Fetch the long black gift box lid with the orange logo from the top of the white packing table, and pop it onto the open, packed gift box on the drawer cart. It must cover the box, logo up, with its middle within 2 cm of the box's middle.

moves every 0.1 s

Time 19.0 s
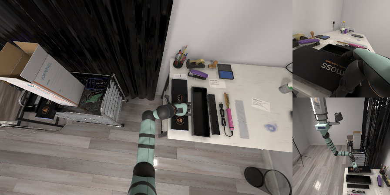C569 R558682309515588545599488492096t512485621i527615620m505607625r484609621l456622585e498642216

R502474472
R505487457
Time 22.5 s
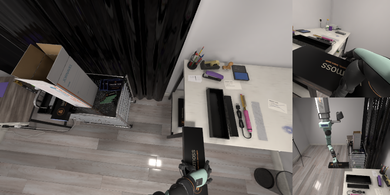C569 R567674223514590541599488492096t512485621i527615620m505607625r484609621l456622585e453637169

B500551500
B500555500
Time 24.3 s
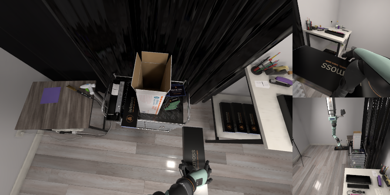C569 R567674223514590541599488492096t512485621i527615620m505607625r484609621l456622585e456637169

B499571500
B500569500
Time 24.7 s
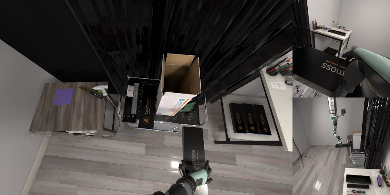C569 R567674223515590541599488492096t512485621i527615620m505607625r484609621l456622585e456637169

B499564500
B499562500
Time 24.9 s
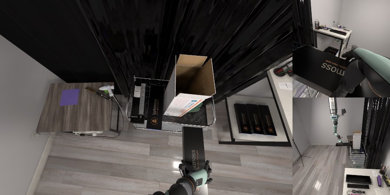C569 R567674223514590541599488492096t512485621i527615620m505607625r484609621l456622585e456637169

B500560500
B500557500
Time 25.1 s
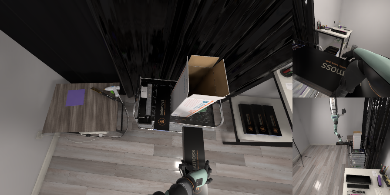C569 R567674223514590541599488492096t512485621i527615620m505607625r484609621l456622585e456637169

B500554500
B499551500
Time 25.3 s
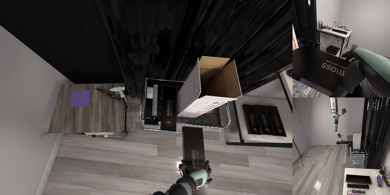C569 R567674223515590541599488492096t512485621i527615620m505607625r484609621l456622585e453637169

B499547500
B500543500
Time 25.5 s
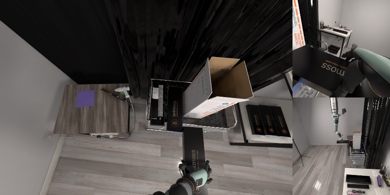C569 R567674223514590541599488492096t512485621i527615620m505607625r484609621l456622585e456637169

B500540500
B500537500
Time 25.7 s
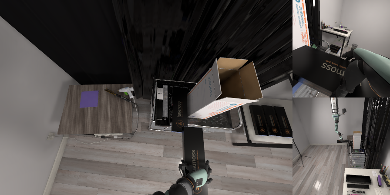C569 R567674223515590541599488492096t512485621i527615620m505607625r484609621l456622585e456637169

B500533500
B500529500
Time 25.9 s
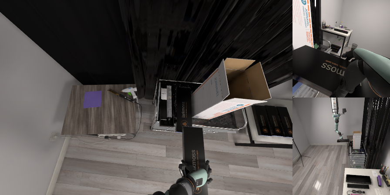C569 R567674223514590541599488492096t512485621i527615620m505607625r484609621l456622585e456637169

B500524500
B500520500
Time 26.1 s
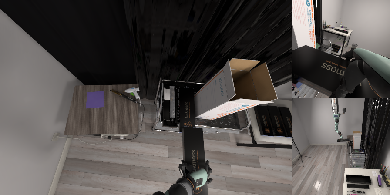C569 R567674223514590541599488492096t512485621i527615620m505607625r484609621l456622585e456637169

B500516500
B500512500
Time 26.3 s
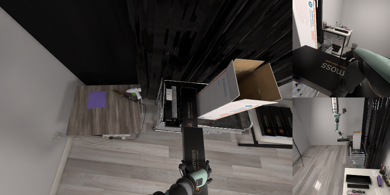C569 R567674223515590541599488492096t512485621i527615620m505607625r484609621l456622585e455637169

B500507500
hold
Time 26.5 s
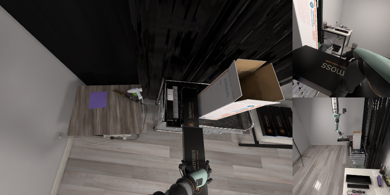C569 R567674223515590541599488492096t512485621i527615620m505607625r484609621l456622585e456637169

hold
R499501508
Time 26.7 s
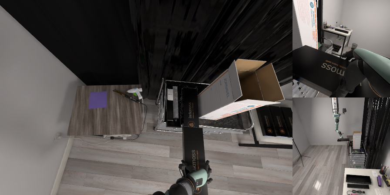C569 R567674223515590541599488492096t512485621i527615620m505607625r484609621l456622585e456637169

R497501515
R496501517
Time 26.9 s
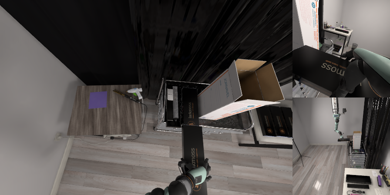C569 R566675225515590541599488492096t512485621i527615620m505607625r484609621l456622585e461637162

R495502520
R495503523
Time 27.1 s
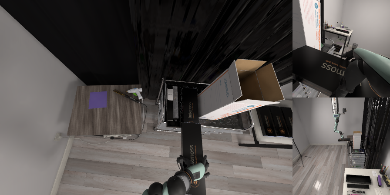C569 R565675229515590541599488492096t512485621i527615620m505607625r484609621l456622585e468638157

R495503525
R494503526
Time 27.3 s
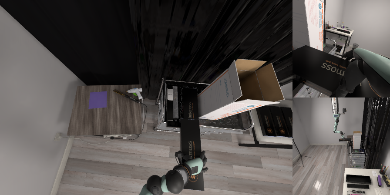C569 R564676236515590541599488492096t512485621i527615620m505607625r484609621l456622585e477640156

R493504533
R490504543501499501500
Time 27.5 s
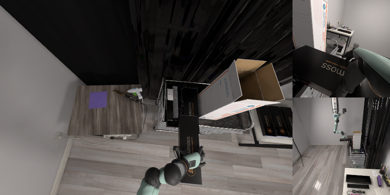C569 R563676240515590541599487492096t512485621i527615620m505607625r484609621l456622585e485642159

R488505550
R488506550
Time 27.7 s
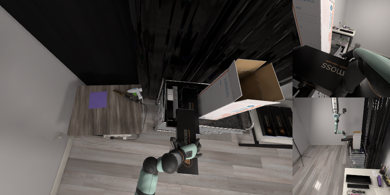C569 R559678253514590542599488493096t512485621i527615620m505607625r484609621l456622585e491645167

R489505551
R489505550501499500500
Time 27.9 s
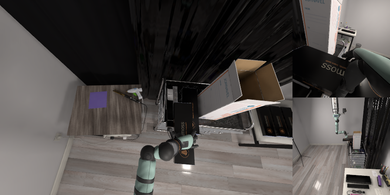C569 R557679265514590542599488492096t512485621i527615620m505607625r484609621l456622585e494646178

R489506550
R490507550
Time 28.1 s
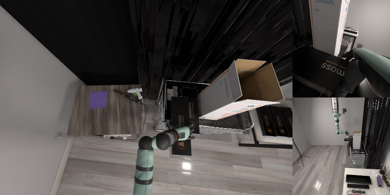C569 R554681276514589543599488493096t512485621i527615620m505607625r484609621l456622585e495647187

R492508551500499501500
R495510549
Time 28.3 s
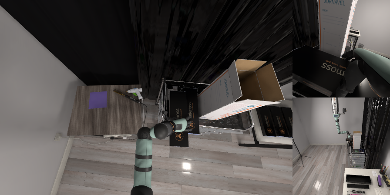C569 R552682287513589543599488494096t512485621i527615620m505607625r484609621l456622585e496646197

R498512545
R499513542501500500500
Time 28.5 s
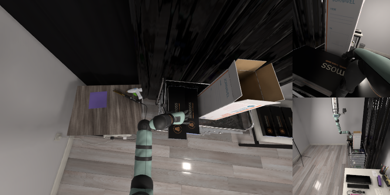C569 R552685298513589543599489494096t512485621i527615620m505607625r484609621l456622585e496645206

R501513535
R502512529
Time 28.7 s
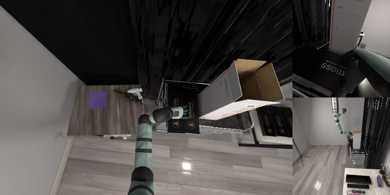C569 R552688306513589543599489494096t512485621i527615620m505607625r484609621l456622585e496643213

R503510523
R502508518
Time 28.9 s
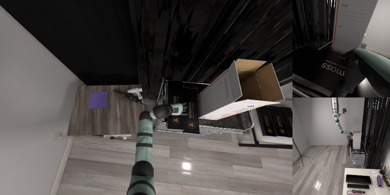C569 R552691312513589544599489494096t512485621i527615620m505607625r484609621l456622585e497641218

R501505510
hold
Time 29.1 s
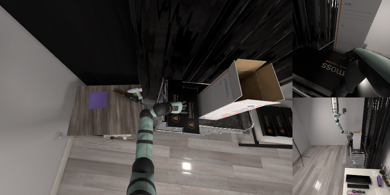C569 R553692314513589544599489494096t512485621i527615620m505607625r484609621l456622585e497640221

R500500500
R500500500
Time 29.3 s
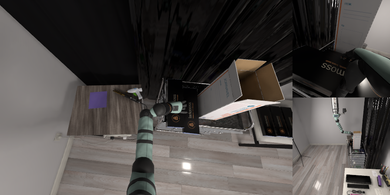C569 R553692314513589544599489494096t512485621i527615620m505607625r484609621l456622585e497640221

hold
R501503499
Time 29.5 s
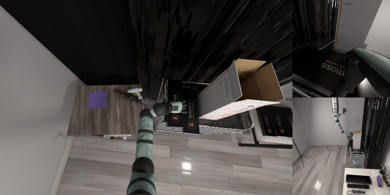C569 R553692314513589544599489494096t512485621i527615620m505607625r484609621l456622585e497640221

R501506499
R501509499
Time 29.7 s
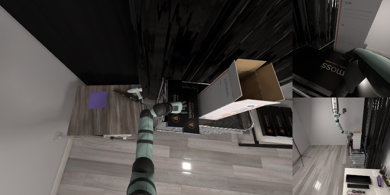C569 R553693314513589544599489494096t512485621i527615620m505607625r484609621l456622585e497640221

R501511499
R500510500499500500500
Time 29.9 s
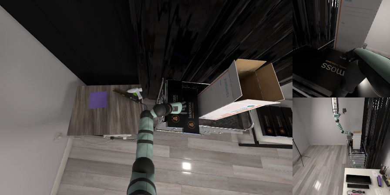C569 R553696314513589544599489494096t512485621i527615620m505607625r484609621l456622585e497640221

R500508501
R500507502499500500500
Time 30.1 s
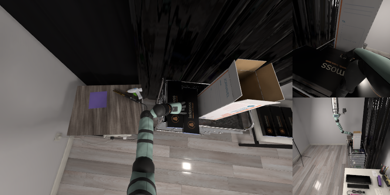C569 R553698314513589543599489494096t512485621i527615620m505607625r484609621l456622585e497640221

R501506502498500500500
R500505504498500500500
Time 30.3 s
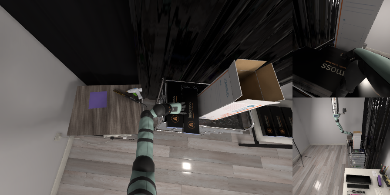C569 R553699315513590542599489494096t512485621i527615620m505607625r484609621l456622585e497639223

R500504503498500500500
R500506501497500500500
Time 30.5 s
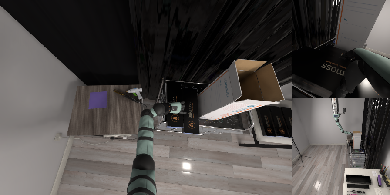C569 R553700315513591540599489494096t512485621i527615620m505607625r484609621l456622585e497639224

R500507500
R499508500499500500500
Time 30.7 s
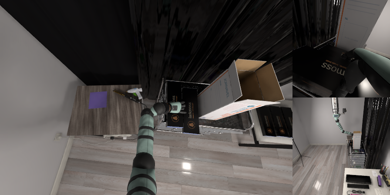C569 R553700316513591539599489494096t513485621i527615620m505607625r484609621l456622585e498638225

R499510499
R499508499
